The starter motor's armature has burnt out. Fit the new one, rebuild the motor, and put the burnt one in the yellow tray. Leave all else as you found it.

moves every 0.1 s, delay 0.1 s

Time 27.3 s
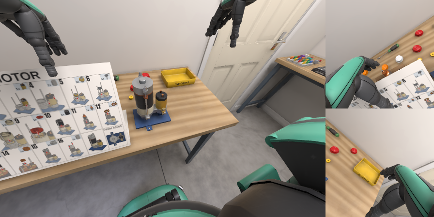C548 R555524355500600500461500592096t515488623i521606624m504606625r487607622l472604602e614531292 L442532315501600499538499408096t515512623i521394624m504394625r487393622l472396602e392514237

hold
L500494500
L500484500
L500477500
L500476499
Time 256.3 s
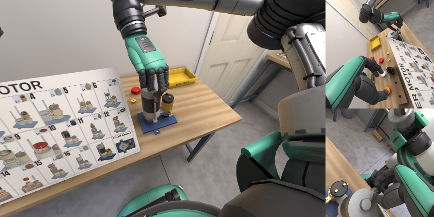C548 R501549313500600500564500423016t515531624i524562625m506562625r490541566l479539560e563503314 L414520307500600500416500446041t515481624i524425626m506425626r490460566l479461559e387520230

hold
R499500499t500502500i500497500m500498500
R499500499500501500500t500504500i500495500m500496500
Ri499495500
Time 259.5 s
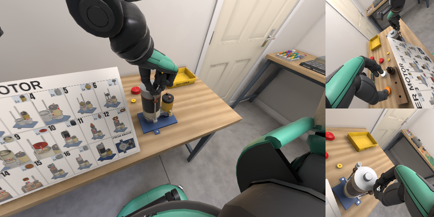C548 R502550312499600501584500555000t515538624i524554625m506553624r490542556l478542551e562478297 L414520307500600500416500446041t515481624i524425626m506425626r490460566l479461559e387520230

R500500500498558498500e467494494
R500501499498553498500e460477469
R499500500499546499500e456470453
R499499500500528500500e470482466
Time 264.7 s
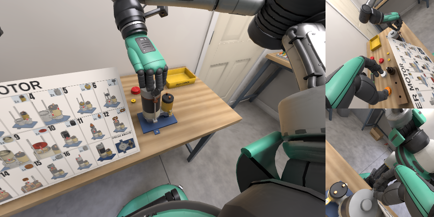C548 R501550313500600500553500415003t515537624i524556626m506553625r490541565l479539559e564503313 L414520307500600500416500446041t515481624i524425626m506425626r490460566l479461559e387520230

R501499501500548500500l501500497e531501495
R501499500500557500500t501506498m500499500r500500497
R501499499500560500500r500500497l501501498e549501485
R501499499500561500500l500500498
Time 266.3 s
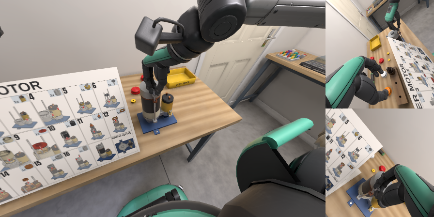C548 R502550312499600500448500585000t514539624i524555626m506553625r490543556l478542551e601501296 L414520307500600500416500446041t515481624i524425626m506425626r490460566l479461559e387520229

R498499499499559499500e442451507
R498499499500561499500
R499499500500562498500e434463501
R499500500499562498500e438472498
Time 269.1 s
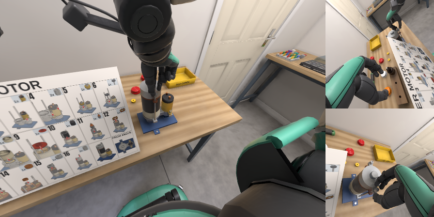C548 R502549312500600500514500599016t515531624i524562626m506562625r490540565l478539557e579483297 L414520307500600500416500446041t515481624i524425626m506425626r490460566l479461559e387520229

R501499500500443500500l501500502e555545496
R501500500500444500500
R501500501500445501500l500500501e537541490
R500500502500446501500l500500501
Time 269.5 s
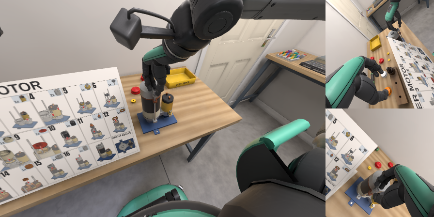C548 R502549312501600500429500570016t515531624i524562626m506562625r490540566l479539559e605506295 L414520307500600500416500446041t515481624i524425626m506425626r490460566l479461559e387520230

R500500502500447501500
R500500502499448501500
R499500502499448501500
R499500502499446500500
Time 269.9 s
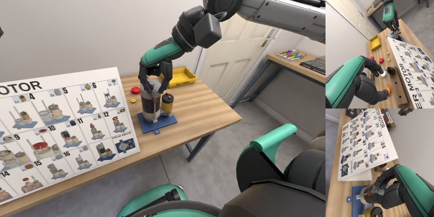C548 R502549312500600501400500501016t515531624i524562626m506562625r490540566l478539560e607514297 L414520307500600500416500446041t515481624i524425626m506425626r490460566l479461559e387520230

R499500501499443500500
R498500500500442500500
R498500500500442501500
R499500500500441500500e455496525
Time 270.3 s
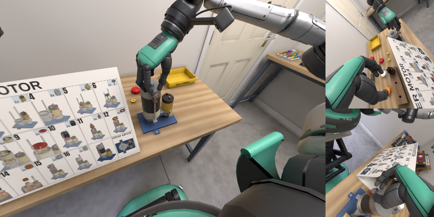C548 R502549313500600501425500434016t515531624i524562626m506562625r490540566l478539560e598514304 L414520307500600500416500446041t515481624i524425626m506425626r490460566l479461559e387520229

R499500500500441500500
R499501499500442499500e449493518
R499502499500442499500e451492513
R499502499501442500500e456491508
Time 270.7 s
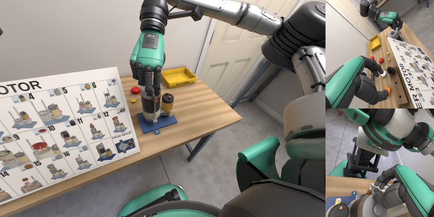C548 R501549313499600499500499400016t515531624i524562626m506562625r490540566l478539560e578513314 L414520307500600500416500446041t515481624i524425626m506425626r490460566l479461559e387520229

R499503499501442500500e460473498
R500502500501459499500e473467492
R501499500501482499500
hold
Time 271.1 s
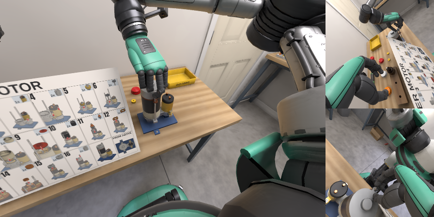C548 R501550313500600499564500423016t515531624i524562626m506562625r490540566l478539560e563503314 L414520307500600500416500446041t515481624i524425626m506425626r490460566l479461559e387520230

hold
R500500501500500499500
hold
Rt500504500i500494499m500496500
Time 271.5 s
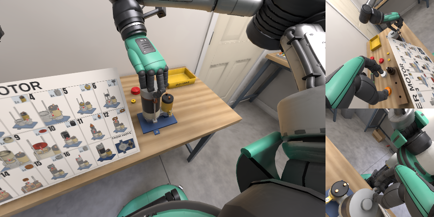C548 R501550313501600499564499423016t515531624i524562626m506562625r490540566l478539560e562503314 L414520307500600500416500446041t515481624i524425626m506425626r490460566l479461559e387520229

Rt500505500i500493499m500495500
R501500499500501501500t500505500i500494500m500495500
Rt500504500i500499500m500495500
R500499500500502500500t500504500i500501500m500495500
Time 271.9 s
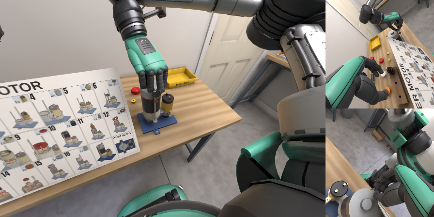C548 R501550313500600499563500423005t515536625i524557626m506556625r490540566l478539560e563503314 L414520307500600500416500446041t515481624i524425626m506425626r490460566l479461559e387520229

Rt500499500m500495500
R500500500500507500500t500503499i499497499m500499499
R500500500501522500500t500507498i499495499m500499498r500500498l500500499e512499498
R501500500500538500500t501508497i499494498m500499498r500500497l501500497
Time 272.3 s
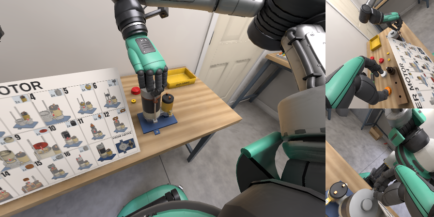C548 R501550313500600500551500414003t515538624i524557626m506553625r490540566l478539559e565503314 L414520307500600500416500446041t515481624i524425626m506425626r490460566l479461559e387520230

R501499500500551500500t501505499i499496499m500499500e533500494
R501499500500558500500i499496499r500500497l501501497e543499489
R501499500500560500500t502506499m500499500r500500497
R501499499500560500500t502507498i499495499m500498499l500500498e552504480
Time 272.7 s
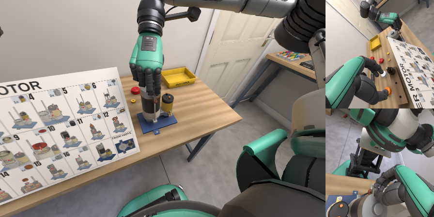C548 R501550313500600500474500404001t515538624i524556626m506553625r490540562l479540556e581504309 L414520307500600500416500446041t515481624i524425626m506425626r490460566l479461559e387520229

R501500500500561500500r500500497l500500498
R501500500500561501500t502508497i499495498m500498499l500501498
R500499499500559501500t502509497m500497499r500501497l501501498
R500499499500557501500t502510496i498494497m500497498l500501498
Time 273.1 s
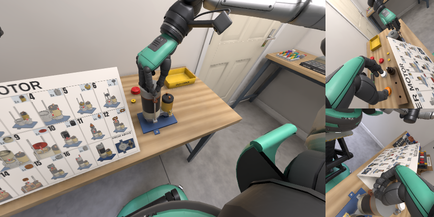C548 R502550313500600500409501459000t515539624i524555626m506553624r490540559l479540553e601507299 L414520307500600500416500446041t515481624i524425626m506425626r490460566l479461559e387520230

R499499499500553500500r500501498
R499499498500549500500t502511496i498494498m500496498r500501498l500501499
R499499498500547500500l500501499e507499492
R499499499500548500500e499499501
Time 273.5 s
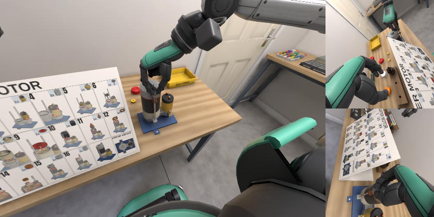C548 R502550312500600500405500531000t514539624i524555625m506552624r490542557l478542551e608508292 L414520307500600500416500446041t515481624i524425626m506425626r490460566l479461559e387520229

R499499499499549500500r500501499
R498499498499552500500e477479512
R498499498500554499500
R498499498500557499500e450455511
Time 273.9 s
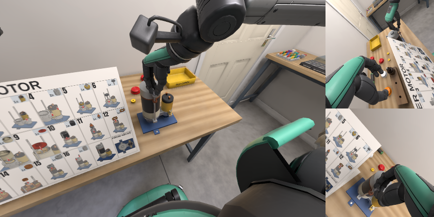C548 R502550312499600500451500587000t515539624i524555625m506552624r490543556l478542551e600500296 L414520307500600500416500446041t515481624i524425626m506425626r490460566l479461559e387520229

R498499499500560499500
R498499499500562499500e434456504
R498499499499562498500
R498499500499562498500e438474498
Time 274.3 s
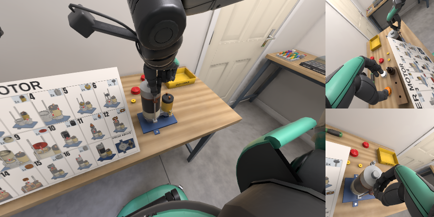C548 R502550312499600500525500597000t515539624i524556626m506552624r490543556l478542551e583487298 L414520307500600500416500446041t515481624i524425626m506425626r490460566l479461559e387520230

R499500500499561498500e446481494
R499499500500561499500
R499499501499561499500e463499501
R500500501498558498500e465490488
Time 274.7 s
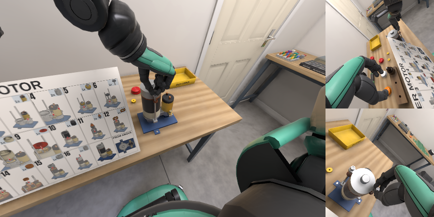C548 R502550312499600501595500531000t515539624i524555626m506552624r490543556l478542551e558478297 L414520307500600500416500446041t515481624i524425626m506425626r490460566l479461559e387520230

R500500500498554498500t503511497e457472461
R499499500500543499500e458471453
R499498500501523500500e475485471
hold
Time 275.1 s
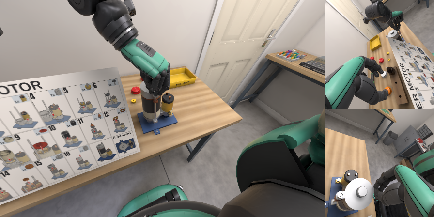C548 R502550313501600501596499473000t515539624i524556626m506552624r490543556l478542551e544469283 L414520307500600500416500446041t515481624i524425626m506425626r490460566l479461559e387520230

Rt501509497m500498499
Rt501508497i499495498
R500499500t501505498i499497499m500499499
Rt501501500i499500500m500499500
R500499500499495500500t500499500i500501500m500501500
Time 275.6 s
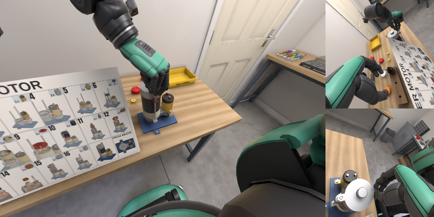C548 R501550312501600500596500472001t514538624i524556626m506552624r490543556l478542551e543469283 L414520307500600500416500446041t515481624i524425626m506425626r490460566l479461559e387520230

R500498500499486500500t500499500i500502500m500501500e511503508
R501498500500473500500t501498500i500502500m500502500e523509520
R501498500500457501500t501498500i500502500m500503500e530510521
R500497500500446501500t500494500i500505500m500508500r500498502l500499501
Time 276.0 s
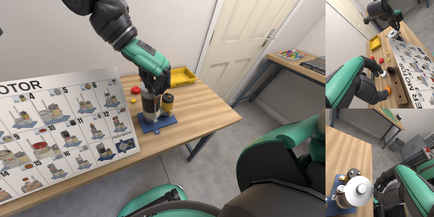C548 R502549312500600500599500511006t515535625i524558626m506555624r490543556l478542551e551472289 L414520307500600500416500446041t515481624i524425626m506425626r490460566l479461559e387520229

R500498499500441501500t500496500i500504500m500509501r500498506l501498505e536506510
R500499498500440500500l500499504e544517519
R500500499501441500500m500502501l501498504
R499500500501441501500r500500502l501498503e553531518
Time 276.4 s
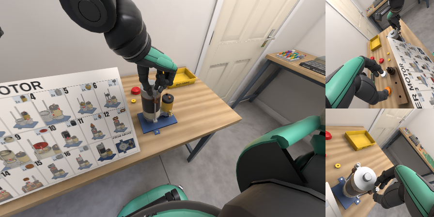C548 R501549312500600500556500583016t515531624i524562626m506563625r490541562l478540555e569477294 L414520307500600500416500446041t515481624i524425626m506425626r490460566l479461559e387520230

R499499500501441501500m500499500r500500502l501499503
R500500500500441501500r500500502
R501501499500441500500r500500502
R501502499501442500500r500500502l500500501e554545493
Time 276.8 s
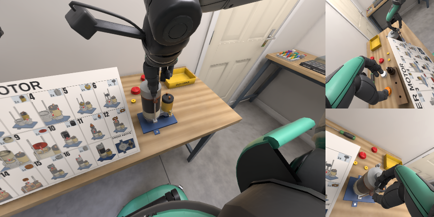C548 R501549312500600499473501596016t515531625i524562626m506562626r490540564l479539558e593495298 L414520307500600500416500446041t515481624i524425626m506425626r490460566l479461559e387520229

R501502499501444501500l500500501
R501502500500452501500
R501501501500472501500
hold
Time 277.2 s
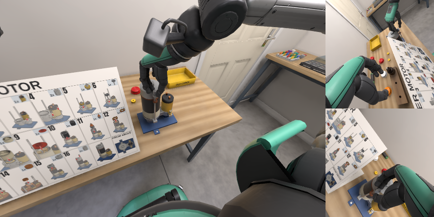C548 R501550311500600501420499560016t515531625i524562626m506562625r490540565l479539559e606509295 L414520307500600500416500446041t515481624i524425626m506425626r490460566l479461559e387520229

hold
hold
hold
hold
R501501500
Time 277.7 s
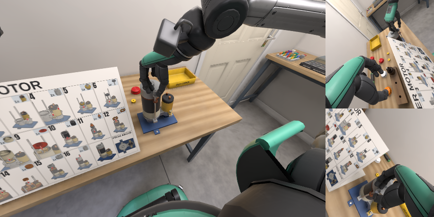C548 R501550311500600501419499559016t515531625i524562626m506562625r490540565l479539559e607509295 L414520307500600500416500446041t515481624i524425626m506425626r490460566l479461559e387520230

hold
hold
hold
Rt500504500i500495500m500496500
R501499500500501500500t500506500i500494500m500495500
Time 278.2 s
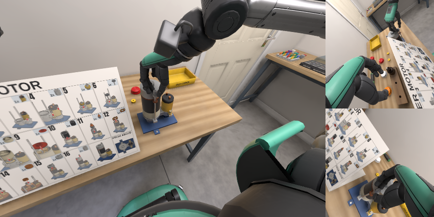C548 R502550311500600500419499559016t515531625i524562626m506562625r490540565l479539559e607509295 L414520307500600500416500446041t515481624i524425626m506425626r490460566l479461559e387520230

Ri500493500m500495500
R501499500500501500500t500505500i500493500m500494500
R500500499500502500500t500505500i500493500m500499500
R500500499500504500500t500503499i499498499m500498499
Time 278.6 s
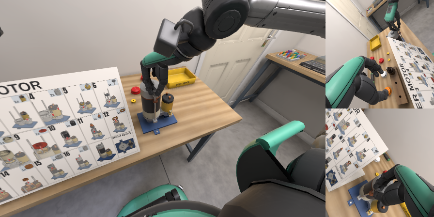C548 R502550312499600500420499560004t515537625i524554626m506557627r490540565l479539559e607509295 L414520307500600500416500446041t515481624i524425626m506425626r490460566l479461559e387520229

R500500499500509500500t500507497i499498498m500496497r500500499l500501499
R500500500500517500500t501510496i499497498m500493497r500500497l501500497
R499500500499533499500t501507497i499498499l501500497e479472505
R498500500499548499500t500507498r500500497l501500497
